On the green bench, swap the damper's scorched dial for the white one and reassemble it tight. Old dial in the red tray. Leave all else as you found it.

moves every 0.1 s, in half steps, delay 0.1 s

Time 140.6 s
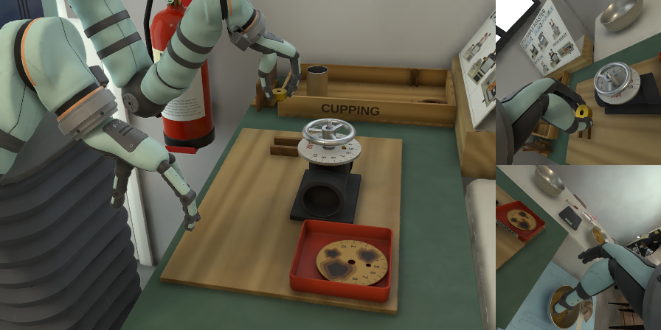C531 R469591382500600500593500463081t513490603i518589604m503590605e398591358 L511597478500600500410499457021t512480604i518447605m503447606e446604499

L567496457500470498500e558456466
L555496464500474498500e548460472
L538496475500482498500
L523496486500488498500
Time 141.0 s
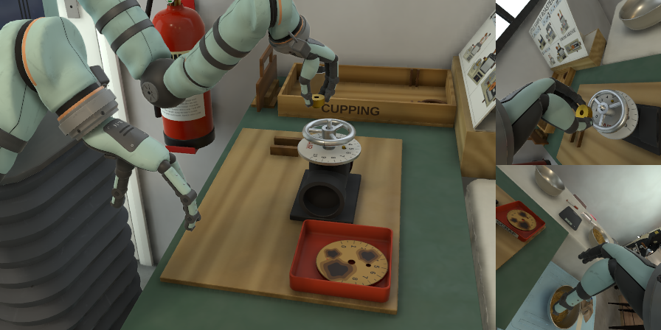C531 R469591382500600500593500463081t513490603i518589604m503590605e398591358 L526597468499600500422499438021t512480604i518447605m503447606e458595490

hold
L500496500t501488497i499507498m501505498
Lt501490498i499505499m501504499
hold
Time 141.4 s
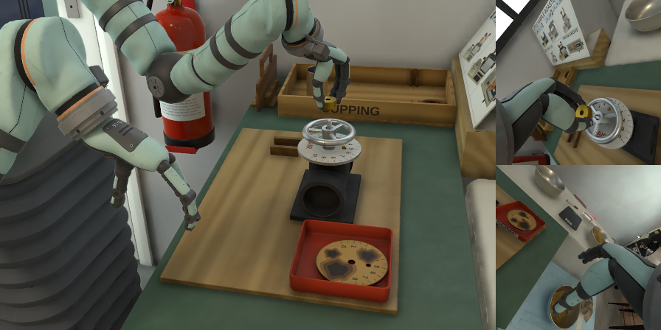C531 R469590382500600500593500463081t513490603i518589604m503590605e398591358 L529597466500600500425500433021t512480604i518447605m503447606e461592488

Lm500504498
Li500506498m500505498
L500500502
L502506502502500500500
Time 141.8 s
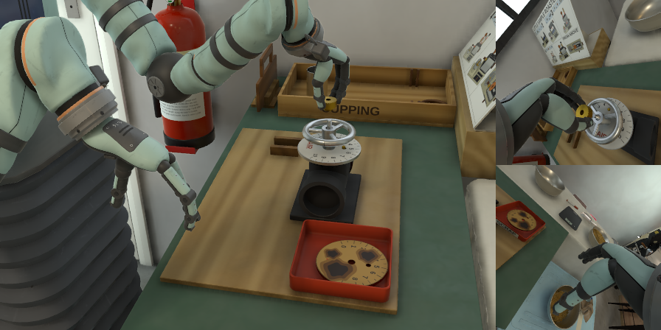C531 R469591382500600500593500463081t513490603i518589604m503590605e398591358 L529597466500600500425500434021t513481604i517447605m503447606e461592488

L502512502504500502500
L502518504
L500518504502500502500
L498516502
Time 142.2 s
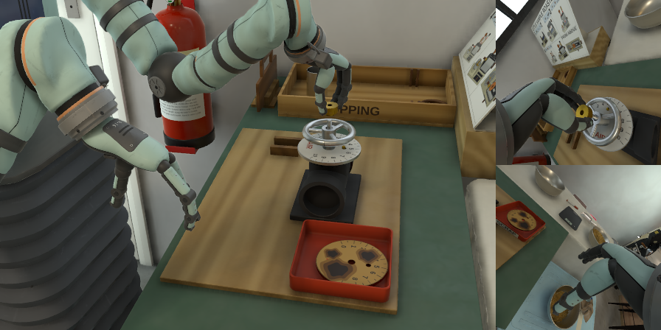C531 R469591382500600500593500463081t513490603i518589604m503590605e398591358 L530601466499600502425501433021t513481604i518447605m503447606e461593490

L498514500
L498512500
L498508502
hold
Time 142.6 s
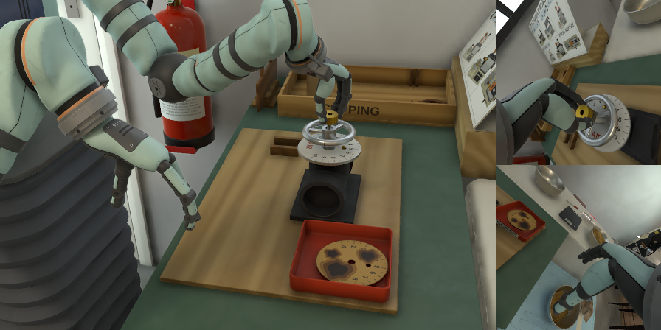C531 R469590382500600500593500463081t513490603i518589604m503590605e398591358 L530604466498600503425501433021t513481604i518447605m503447606e461594491

hold
hold
L496498500496508498500
L494500498494518496500
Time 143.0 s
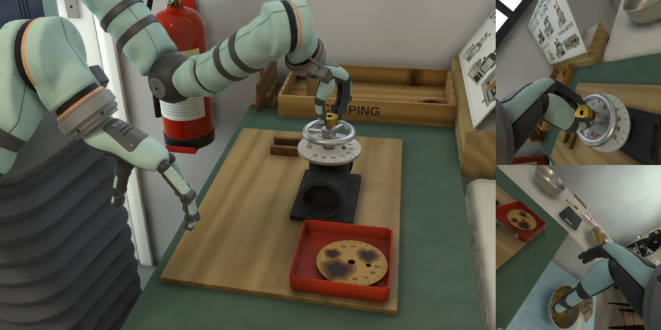C531 R469590382500600500593500463081t513490603i518589604m503590605e398591358 L530605466499600502424500435021t513480604i518446605m503447606e460595492

L496498498496526498500t501491498
L496498498498536500500t501491498i499507498e512506553
L496498498500564500500t501490498i499508498
L496500500500592500500m501506498
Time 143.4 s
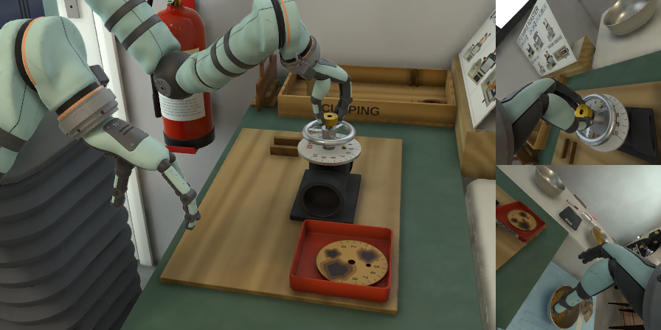C531 R469590382500600500593500463081t513490603i518589604m503590605e398591358 L530605466500600500410500455021t513479604i517446605m503446606e461596500

L496500500498604500500
L496498500498606502500t500490498
L496500500498606502500
L496500500498606500500
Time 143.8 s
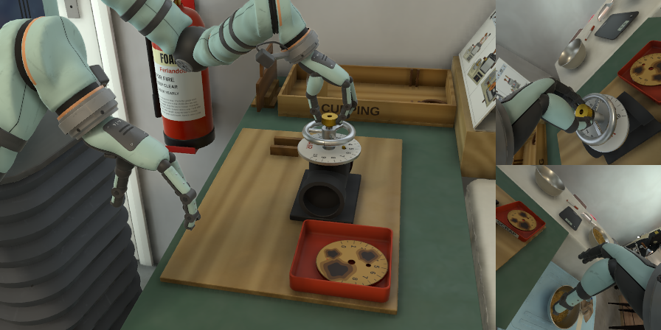C531 R469590382500600500593500463081t513490603i518589604m503590605e397591358 L530605466500600500409500542021t513479604i517446605m504446606e468590530

L496498502500604500500
L496498504500604502500e524468522
L498500504498606502500
L498500504498606500500
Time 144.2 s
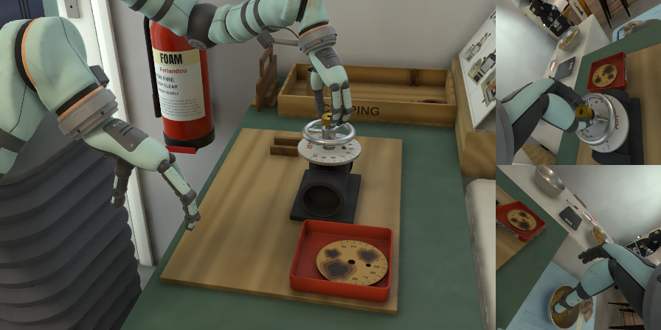C531 R469591382500600500593500463081t513490603i518589604m503590605e398591358 L529605466500600501458499591021t513479604i517446605m504446606e472584537

L498498504500606500500e541462457
L498498504500604502500
L500500504500592502500
L500498502500574500500
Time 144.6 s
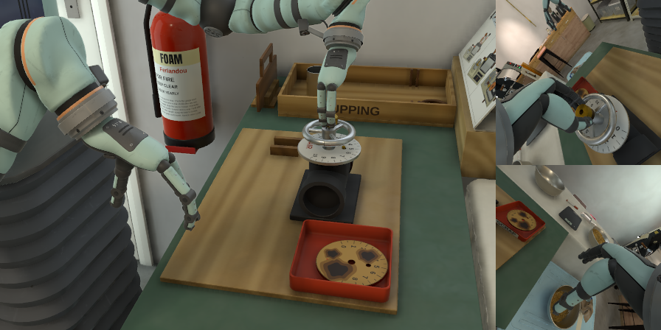C531 R469590382500600500593500463081t513490603i518589604m503590605e398591358 L529605466500600500536501593021t513479604i517446605m504446606e481576530

L500498504500544498500
hold
hold
L498498502500500500500
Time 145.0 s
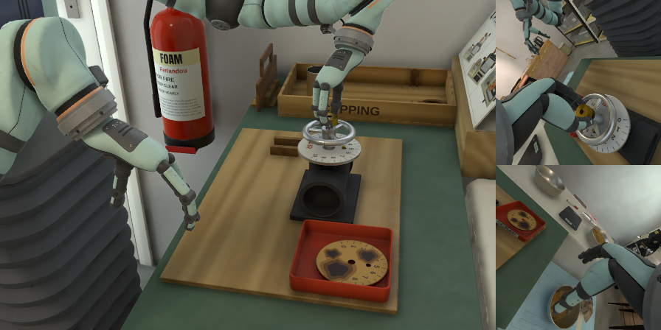C531 R469590382500600500593500463081t513490603i518589604m503590605e398591358 L529605466500600499560501580021t513480604i517446606m504446606e485570523

hold
hold
hold
L498496500500500500500
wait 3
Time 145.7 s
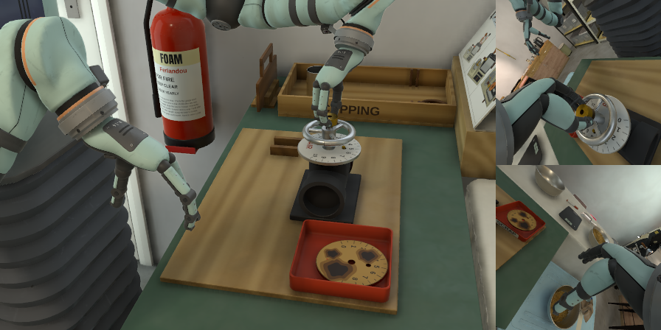C531 R469590382500600500593500463081t513490603i518589604m503590605e398591358 L529605466500600499560501580021t513480605i517446606m504446606e485570523

L498498502t499490498i500508498m500506498
L498498502502496500500t500495499i500504499m500503499
L500498502502488500500t500501500i500499500m501500500
L500498502502472500500m500499500
L498498502500456500500t500502500i500498500m500498500
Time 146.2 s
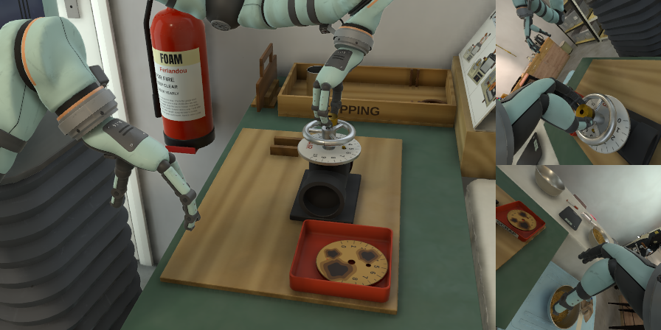C531 R469590382500600500593500463081t513490603i518589604m503590605e398591358 L529605466500600499557501582022t513480605i518445606m504446606e485571523

L498498502500434500500t500502500i500498500m500498500
L498498502500414500500t500503500i499497500m500497500
L498498500500406500500t500503500i500494499m500493499e459538545
L498498500498406498500t500501500i500496500
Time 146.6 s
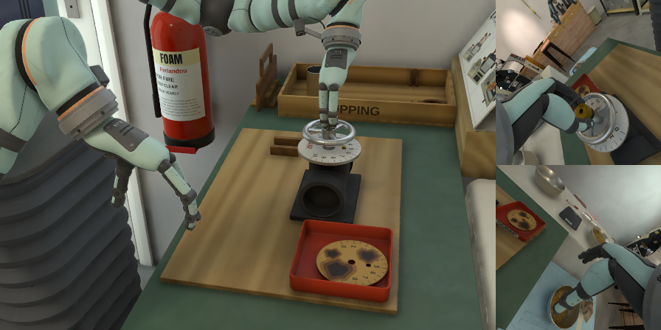C531 R469590382500600500593500463081t513490603i518589604m503590605e397591358 L529605467500600501502499600029t513483605i517442606m504442606e477579535

L498496498498408498500m500496499e468530524
L498496498500406500500t500499500m499500500
L500498498500406500500e481524491
L500498500500406500500m500501500
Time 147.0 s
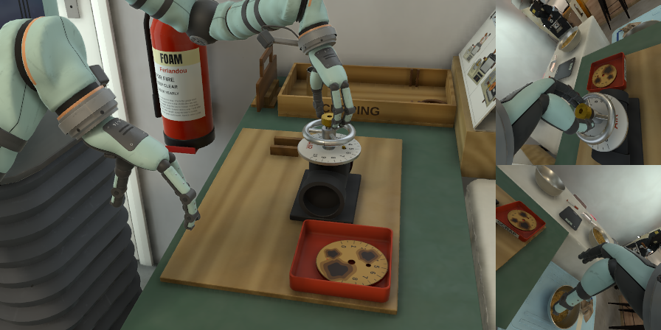C531 R469590382500600500593500463081t513490603i518589604m503590605e398591358 L529605466500600500442500581034t513484605i517438606m504437605e472583539

L498498500500404500500
L498498500500404498500e491534432
L500498500502406500500
L500498500502406500500
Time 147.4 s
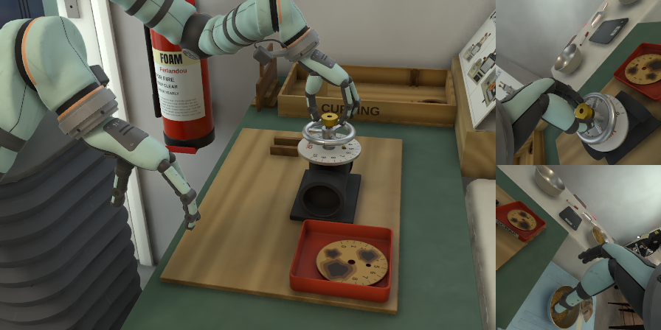C531 R469591382500600500593500463081t513490603i518589604m503590605e398591358 L529605466500600499401500513032t513483605i517438606m504438605e469591525

L500496498502406500500
L498498500502406500500
L496498500502416500500
L496498500504434502500
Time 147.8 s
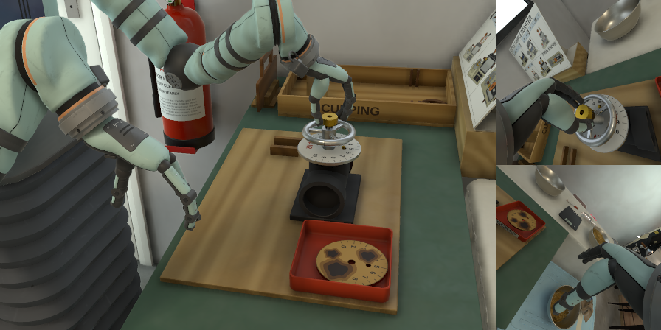C531 R469590382500600500593500463081t513490603i518589604m503590605e398591358 L530605466501600498417500445032t513483605i517438606m504438605e462595498

L496498500504462502500
hold
hold
hold
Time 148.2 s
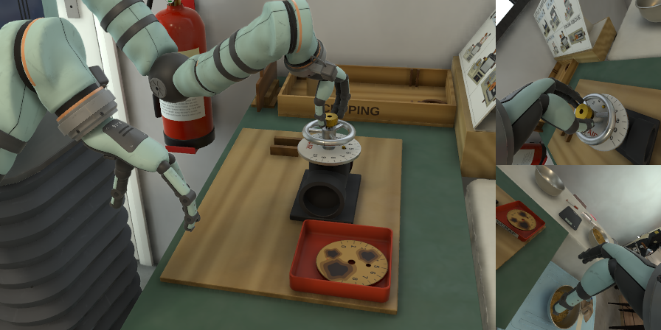C531 R469591382500600500593500463081t513490603i518589604m503590605e398591358 L530605466500600500433500426032t513483605i517438606m504438605e461594491

L498498500
L498498500500502500500t500495500i500507500m500505500
L498498500500506500500
L498498500500518500500t500495500i500507500m500505500
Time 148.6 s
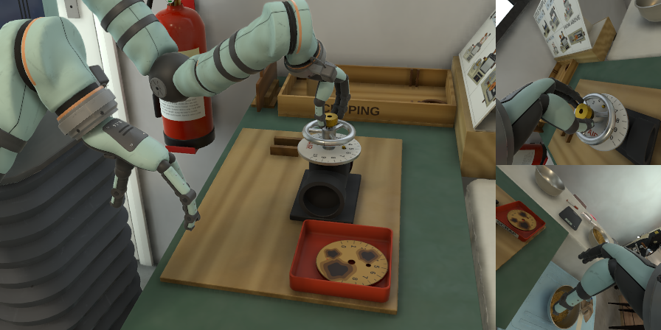C531 R469591382500600500593500463081t513490603i518589604m503590605e398591358 L530605466500600500432500427028t513481605i517441606m504440605e461594492

L498498502500534500500t500495500i500503499m500505500e514506551
L498498502500556500500t499500500m500503500
L498498502500578500500t500496499i500506498m500501499
L498498500498590500500t500491497i500508498m500502498e536482628
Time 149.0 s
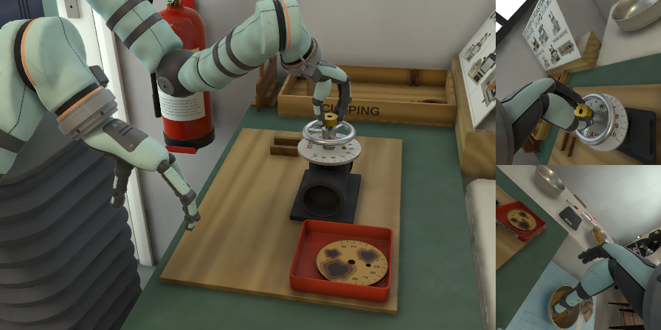C531 R469590382500600500593500463081t513490603i518589604m503590605e398591358 L530605466501600501411501454024t513480605i518443606m504444606e465595509

L496498502498594502500t501487497i500510498
L496498502500596502500i500509498m500503499
L498498502498596502500t500489497
L498496502498596502500
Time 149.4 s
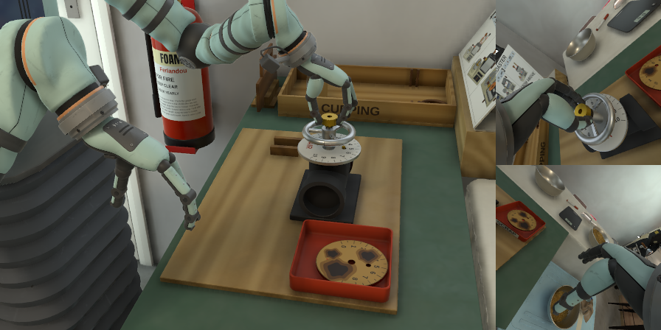C531 R469590382500600500593500463081t513490603i518589604m503590605e398591358 L529605466500600501403500524021t514478604i518445606m503444605e471587533

L498496504498596500500
L498496504498594500500
L500496504498594500500e517476507
L500496502498594500500
